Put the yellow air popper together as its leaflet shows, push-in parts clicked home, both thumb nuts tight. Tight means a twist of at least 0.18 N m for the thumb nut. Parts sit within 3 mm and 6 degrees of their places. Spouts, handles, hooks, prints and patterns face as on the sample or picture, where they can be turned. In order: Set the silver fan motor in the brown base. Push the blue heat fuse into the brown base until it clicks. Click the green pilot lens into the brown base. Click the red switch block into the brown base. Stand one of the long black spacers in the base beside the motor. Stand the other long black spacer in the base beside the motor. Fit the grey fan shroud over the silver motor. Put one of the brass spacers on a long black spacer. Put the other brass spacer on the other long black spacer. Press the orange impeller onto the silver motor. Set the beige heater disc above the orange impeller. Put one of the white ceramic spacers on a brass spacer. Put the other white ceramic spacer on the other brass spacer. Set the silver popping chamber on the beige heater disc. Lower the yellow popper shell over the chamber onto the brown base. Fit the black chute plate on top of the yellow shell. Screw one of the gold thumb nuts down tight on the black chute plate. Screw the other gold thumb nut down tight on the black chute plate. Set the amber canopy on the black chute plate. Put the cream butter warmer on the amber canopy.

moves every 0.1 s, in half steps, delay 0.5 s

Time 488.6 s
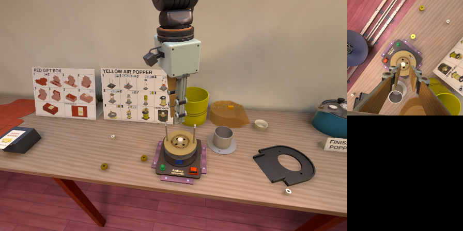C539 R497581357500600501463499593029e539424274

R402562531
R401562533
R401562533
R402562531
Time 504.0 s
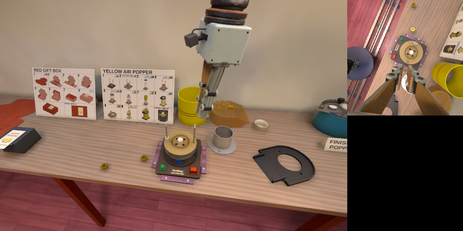C539 R519575352488599498488501599014e557416268

R500516500
R500532500
R501542503
R502536501
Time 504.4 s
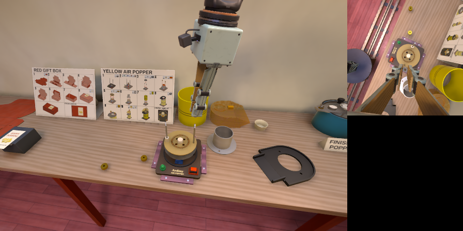C539 R518577353486599499488500599014e557416269

R500528500
R500518500
hold
R500502500
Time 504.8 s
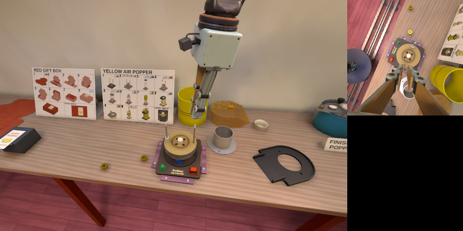C539 R518581353486599498488500599014e556418272

hold
hold
R500506500
R500514500
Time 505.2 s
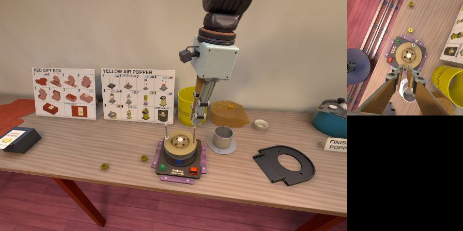C539 R518587353486599498488500599014e555420274

R500518500
R500514500
R500512500
R500510500
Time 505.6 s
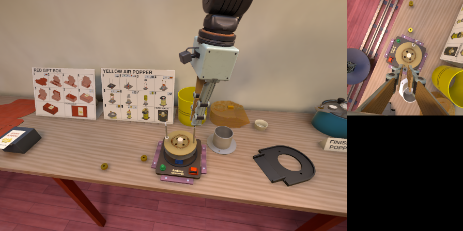C539 R518587353486599499488500599014e555420275

hold
hold
R503504499
hold
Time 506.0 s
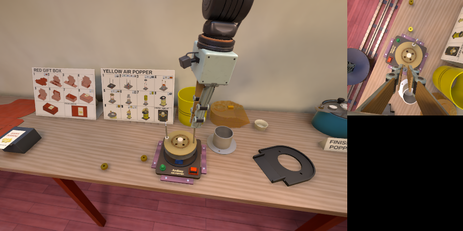C539 R518590353486599499488500599014e555421276

R498504499
R496502500
R496502503
R501502503
R500500500
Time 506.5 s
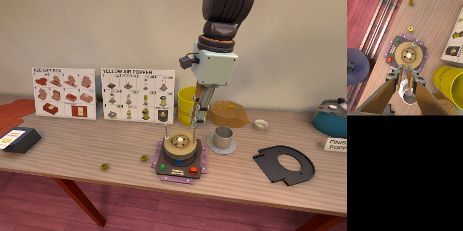C539 R518590353486599499488500599014e555421277

R500500496
R499502497
R501504503
hold
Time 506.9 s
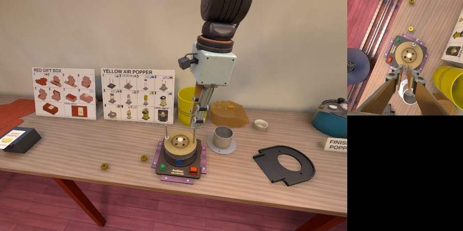C539 R518591353486599498488500599014e554421277

hold
hold
R500512500
R500526500
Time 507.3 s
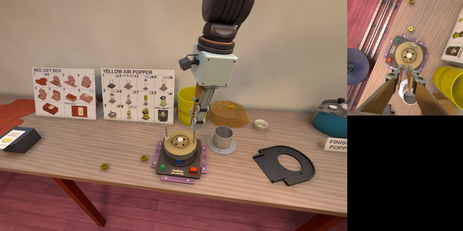C539 R518591353486599499488499599014e554421277

R500544500
R500554500
R500558500
R500554500
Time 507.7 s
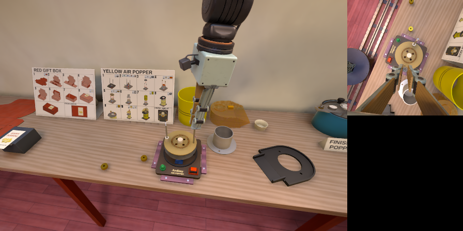C539 R518592353486599499488500599014e554422278

R500540500
R500528500
R501518498
R500514500
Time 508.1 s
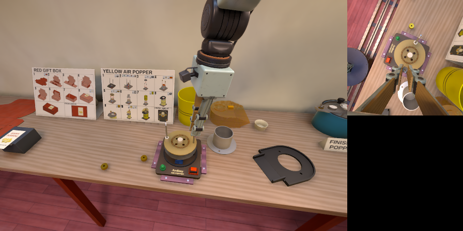C539 R518603353486599498488500599014e552427284

R500508500
hold
hold
R499500502500500500510
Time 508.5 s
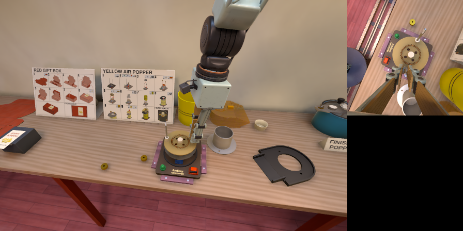C539 R518609353486599498488500599014e551430289

hold
R500500500
hold
R500498500
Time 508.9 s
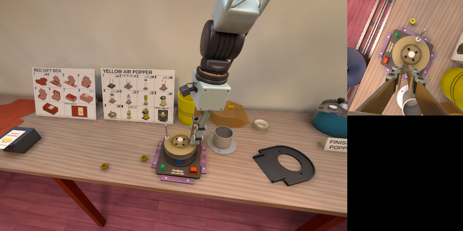C539 R518610353486599499488500599014e551430289

R502486501
R509470500501498498500
R532450504500492496500
R559444509500486491540
